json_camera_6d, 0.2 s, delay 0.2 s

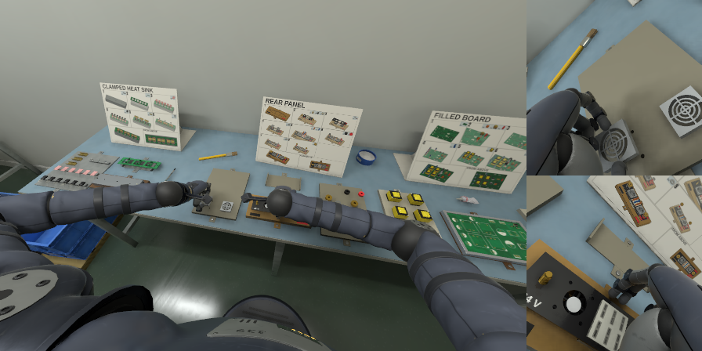R 64 118 678, 8 65 75, 18 -75 63, 68, tips 15 5 125, 24 88 126, 6 88 125, -10 40 62, -22 40 55. L -230 103 700, 0 65 76, -18 74 -64, 23, tips 16 -20 106, 17 -73 107, 6 -45 64, -10 -42 57, -22 -41 52. Base. Camera 1427, 0 -66 -76
{"right": {"position": [0.064, 0.118, 0.678], "rotation": [-0.980, -0.090, 0.176, 0.182, -0.751, 0.634], "gripper": 0.068, "thumb": [0.015, 0.005, 0.125], "index": [0.024, 0.088, 0.126], "middle": [0.006, 0.088, 0.125], "ring": [-0.010, 0.040, 0.062], "little": [-0.022, 0.040, 0.055]}, "left": {"position": [-0.230, 0.103, 0.700], "rotation": [0.984, 0.132, -0.118, -0.177, 0.744, -0.644], "gripper": 0.023, "thumb": [0.016, -0.020, 0.106], "index": [0.017, -0.073, 0.107], "middle": [0.006, -0.045, 0.064], "ring": [-0.010, -0.042, 0.057], "little": [-0.022, -0.041, 0.052]}, "base": [0.000, 0.000, 0.000]}

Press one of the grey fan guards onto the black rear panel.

{"right": {"position": [0.074, 0.105, 0.660], "rotation": [-0.986, -0.070, 0.153, 0.153, -0.755, 0.638], "gripper": 0.068, "thumb": [0.015, 0.005, 0.125], "index": [0.024, 0.088, 0.126], "middle": [0.006, 0.088, 0.125], "ring": [-0.010, 0.040, 0.065], "little": [-0.022, 0.040, 0.058]}, "left": {"position": [-0.200, 0.097, 0.688], "rotation": [0.984, 0.132, -0.118, -0.177, 0.744, -0.644], "gripper": 0.009, "thumb": [0.016, -0.023, 0.106], "index": [0.017, -0.070, 0.106], "middle": [0.006, -0.045, 0.064], "ring": [-0.011, -0.042, 0.056], "little": [-0.021, -0.041, 0.052]}, "base": [0.000, 0.000, 0.000]}
